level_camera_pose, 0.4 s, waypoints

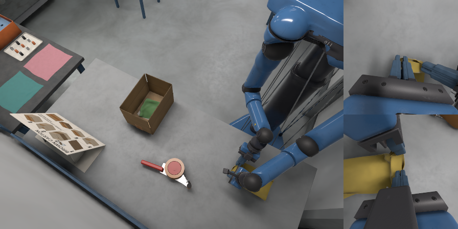R 303 1175 262, -41 82 -40, -83 -15 54, 3. L 254 1176 201, -19 94 30, 58 -14 80, 8. Base. Camera 1239, -4 90 43, 100 5 0
R576794315459582460417485554003 L563794300481594530558486580008 B500500500

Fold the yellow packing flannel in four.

R583787311453581465419476553006 L571788296470587540562486577004
